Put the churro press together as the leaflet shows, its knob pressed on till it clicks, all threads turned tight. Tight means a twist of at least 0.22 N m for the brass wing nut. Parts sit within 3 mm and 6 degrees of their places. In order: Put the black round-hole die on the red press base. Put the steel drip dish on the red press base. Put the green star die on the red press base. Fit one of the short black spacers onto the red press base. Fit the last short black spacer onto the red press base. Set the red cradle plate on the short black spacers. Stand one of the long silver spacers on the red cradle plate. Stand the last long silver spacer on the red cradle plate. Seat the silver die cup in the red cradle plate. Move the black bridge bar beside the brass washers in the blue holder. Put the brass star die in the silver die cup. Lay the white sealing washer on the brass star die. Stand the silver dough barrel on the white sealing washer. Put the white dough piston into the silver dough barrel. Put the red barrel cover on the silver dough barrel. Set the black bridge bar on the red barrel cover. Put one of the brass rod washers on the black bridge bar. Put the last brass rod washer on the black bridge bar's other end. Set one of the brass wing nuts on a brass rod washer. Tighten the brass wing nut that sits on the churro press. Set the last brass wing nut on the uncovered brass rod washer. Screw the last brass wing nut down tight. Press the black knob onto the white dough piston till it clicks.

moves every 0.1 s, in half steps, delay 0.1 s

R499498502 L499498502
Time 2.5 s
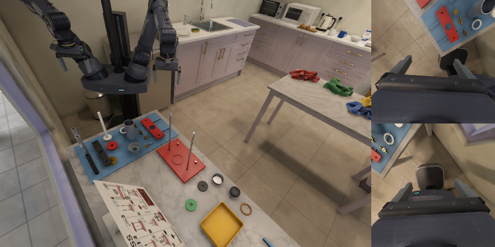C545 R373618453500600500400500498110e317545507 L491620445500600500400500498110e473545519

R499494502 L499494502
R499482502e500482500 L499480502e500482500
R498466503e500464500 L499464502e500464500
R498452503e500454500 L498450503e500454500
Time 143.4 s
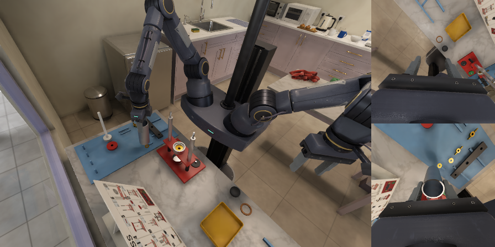C545 R472640378500600500513500599051e486532437 L602602307500600500401500513063e662554356

R588456451
R589464465
R591470478
R573482493
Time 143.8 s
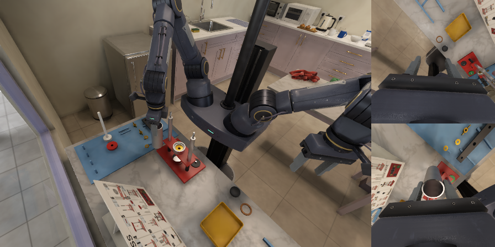C545 R491632368500600500513500599051e494529433 L602602307500600500401500513063e662554356

R551490503
R528496507
hold
hold
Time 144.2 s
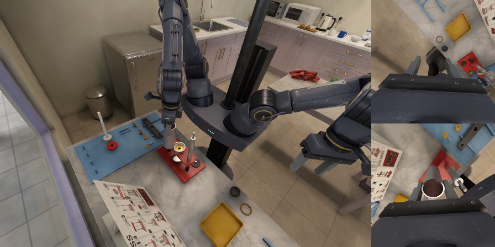C545 R500630368500600500513500599051e497528433 L602602307500600500401500513063e662554356

hold
R510500503
R523500504
R541500505
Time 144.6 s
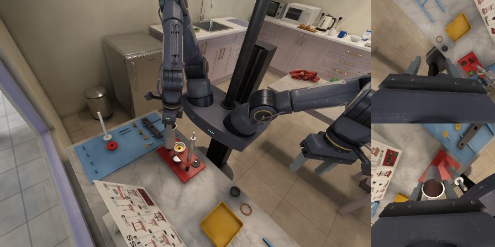C545 R502630368500600500513500599051e498528433 L602602307500600500401500513063e662554356

R551502503
R544506504
R531510506
R515512506
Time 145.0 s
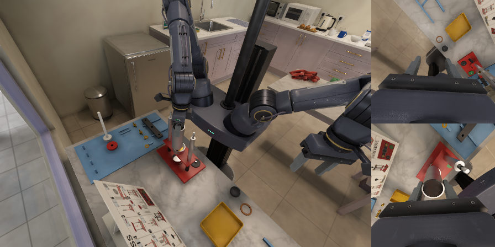C545 R511632368500600500513500599051e501527431 L602602307500600500401500513063e662554356

R505512503
R499508502
R499506502
hold
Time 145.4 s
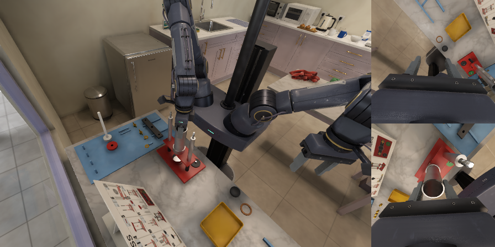C545 R512634368500600500513500599051e501528429 L602602307500600500401500513063e662554356

hold
hold
R501502503
R501506503500500500513
hold
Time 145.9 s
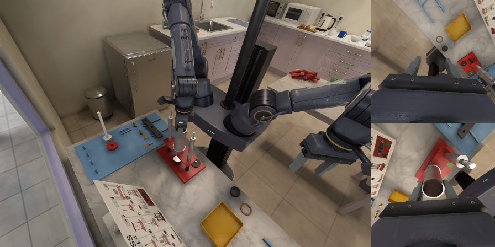C545 R512635368500600500513500599051e501528429 L602602307500600500401500513063e662554356

hold
hold
hold
hold
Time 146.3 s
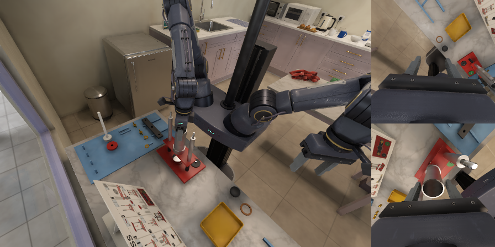C545 R512635368500600500513500599064e501528429 L602602307500600500401500513063e662554356

hold
R498488503
R498474503498500499470e496494516
R499458502e496492523
R496452500e501492523
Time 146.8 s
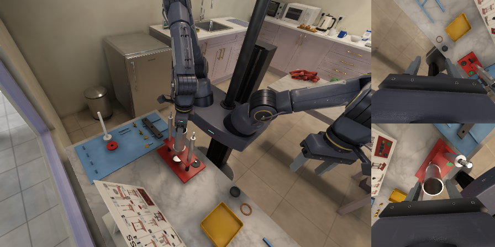C545 R512630368500600500513500599064e500527432 L602602307500600500401500513063e662554356

R482464492e496498511
R460478485500498500500
R433484481502496501500
R412486485500494500500
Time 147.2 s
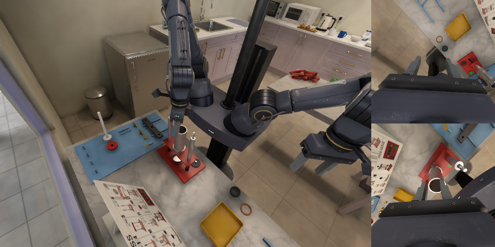C545 R504625365500600500512500599034e498528433 L602602307500600500401500513063e662554356

R403494505499492502500
R400504526499490502500
R400510540500490500500
R402512543500490500500
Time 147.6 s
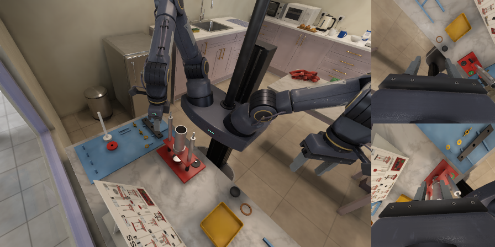C545 R482625368500600500505500600034e491530437 L602602307500600500401500513063e662554356

R406512544499490502500
R404510544499490502500
R403510546500490500500
R403512546500490500500
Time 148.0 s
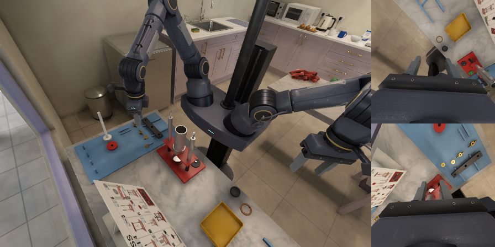C545 R462628377500600500498500600034e485532443 L602602307500600500401500513063e662554356

R403512546500490500500e463520521
R404512544499488502500e463524521
R405512543499490502500
R403512546500490500500
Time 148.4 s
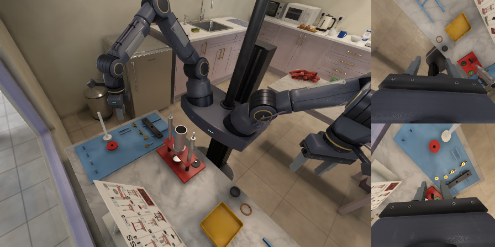C545 R441630387500600500490500599034e477537447 L602602307500600500401500513063e662555356

R403510546500490500500
R404512544500490500500
R407512542501490503500
R419510537501492503500
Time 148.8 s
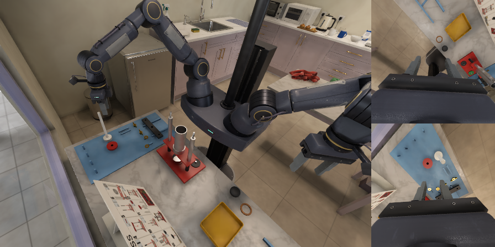C545 R420633396500600500482500598034e470543448 L602602307500600500401500513063e662555356

R443506528500494500500
R467502518500496500500
R486500508
R496498503
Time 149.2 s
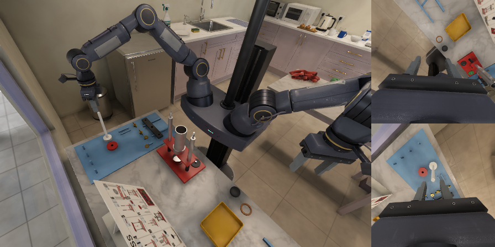C545 R411634400500600500479500598034e466547448 L602602308500600500401500513063e662555356

hold
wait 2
R503508502
R506518501
R504534500
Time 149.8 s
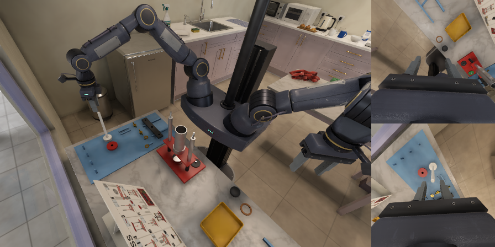C545 R412635400500600500479500598034e466548448 L602602307500600500401500513063e662554356

R503544502
R503544502
R501536503
R501526503
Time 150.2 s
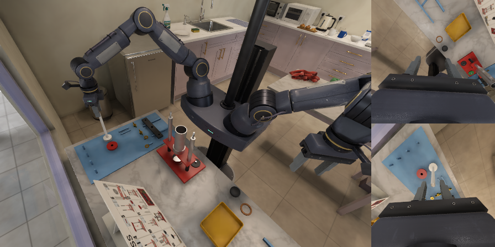C545 R412644400500600500479500598034e464551447 L602602307500600500401500513063e662554356

R501516503
hold
hold
R502498501500500500474
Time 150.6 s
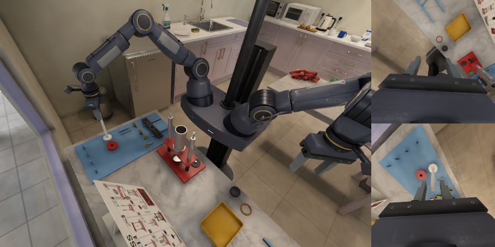C545 R412647400500600500479500598034e463552446 L602602307500600500401500513063e662554356

hold
hold
hold
hold
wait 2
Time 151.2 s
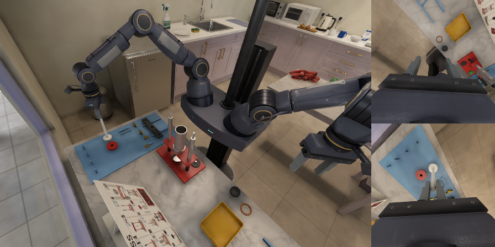C545 R412647400500600500479500598011e463552446 L602602307500600500401500513063e662554356

hold
R499498502
R501488503
R502474501
R507464492
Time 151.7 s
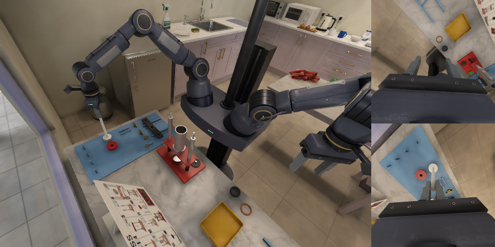C545 R412645400500600500479500598011e464551447 L602602307500600500401500513063e662554356

R513458482
R522458464
R535456451
R553454452
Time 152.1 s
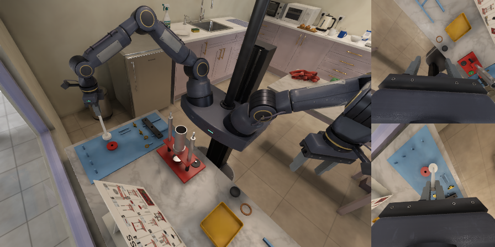C545 R416636393500600500479500598011e467547444 L602602307500600500401500513063e662554356

R570446457e532464500
R581444470e535460511
R585442475
R588442478
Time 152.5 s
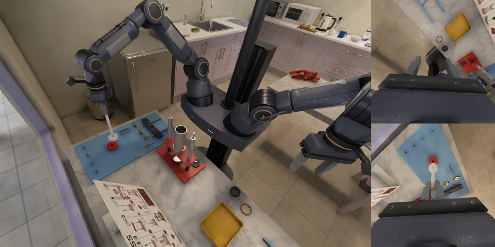C545 R432625385500600500479500598011e475539445 L602602308500600500401500513063e662554356

R589442481
R586446486
R588444487
R588444487
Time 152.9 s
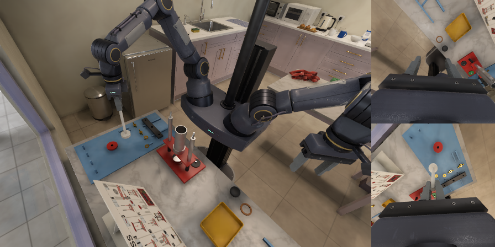C545 R451613381500600500479500598011e484531448 L602602307500600500401500513063e662554356

R588444486
R588446487
R588444487
R589444488
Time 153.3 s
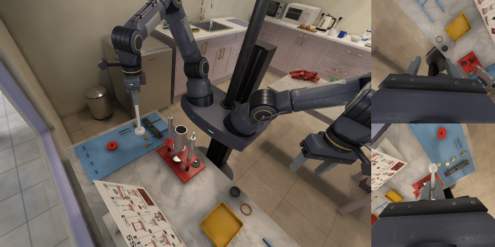C545 R470601377500600500479500598011e492526451 L602602307500600500401500513063e662554356

R589444488
R588444487
R586444486
R579448490
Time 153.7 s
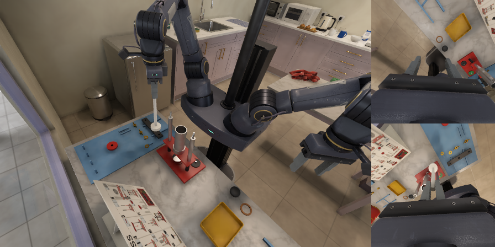C545 R489590374500600500479500598011e498524451 L602602307500600500401500513063e662554356

R571454492
R553468495
R531480497
R513490501
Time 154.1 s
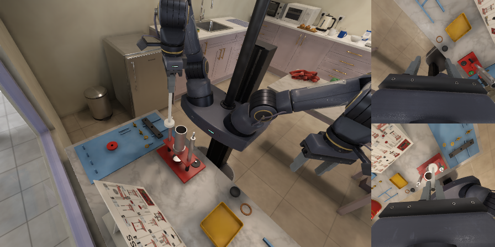C545 R500583372500600500479500598011e501523450 L602602307500600500401500513063e662554356

R503496502
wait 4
R498500503
hold
hold
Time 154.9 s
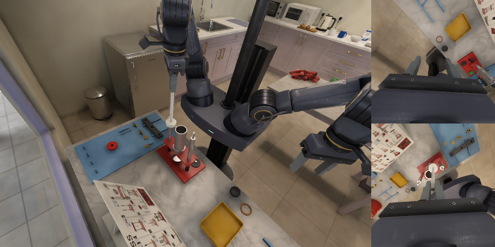C545 R501582371500600500479500598011e501523450 L602602307500600500401500513063e662554356

R500498504
hold
R503498504
R509500500
R521502496
R537502491
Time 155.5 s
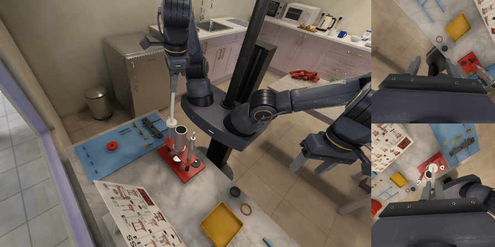C545 R503583371500600500479500598011e501523449 L602602307500600500401500513063e662554356

R548504488
R545508489
R532510493
R514510499
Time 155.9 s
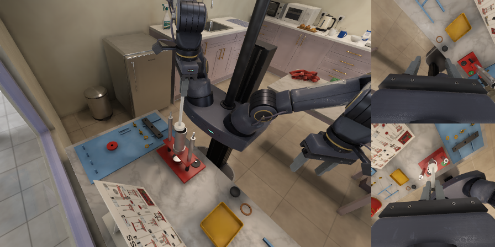C545 R512584368500600500479500598011e503523446 L602602307500600500401500513063e662554356

R503510502
R500510504
R500508504
hold
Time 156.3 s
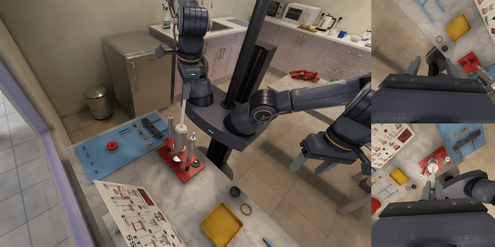C545 R512587368500600500479500598011e502523446 L602602307500600500401500513063e662554356

R499500502
hold
hold
R500510504
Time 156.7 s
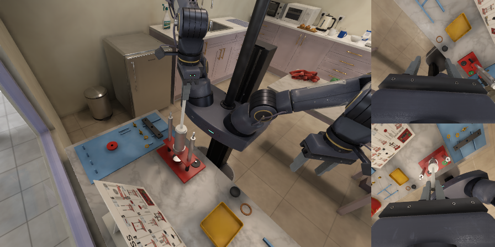C545 R512587368500600500479500598011e502523445 L602602307500600500401500513063e662554356

R500526504
R500550504
R500568504
R498580503e486510485
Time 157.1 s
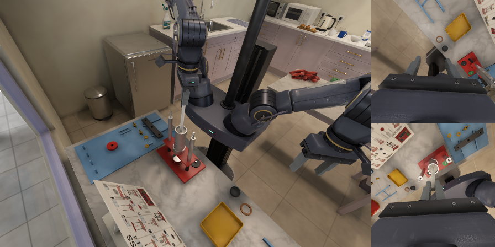C545 R512597368500600500479500598011e502523444 L602602307500600500401500513063e662554356

R499584502
R501578503
R501568503
R500548504
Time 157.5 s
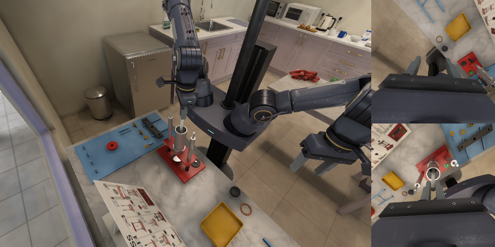C545 R512614368500600500479500598011e499525439 L602602307500600500401500513063e662554356

R500528504497500501513
R500512504
R501502503500500500500
hold
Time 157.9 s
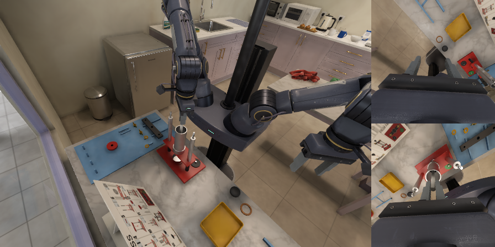C545 R512618368500600500479500598015e499526438 L602602307500600500401500513063e662554356

hold
hold
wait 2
R498486503
R498472503500500500540
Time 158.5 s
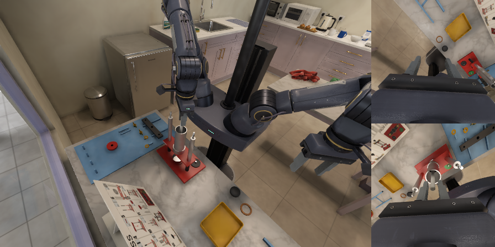C545 R512617368500600500479500598024e499526438 L602602307500600500401500513063e662554356

R495458504500500500540
R488452505500498500540
R469460510500498500540
R446476513500498500540
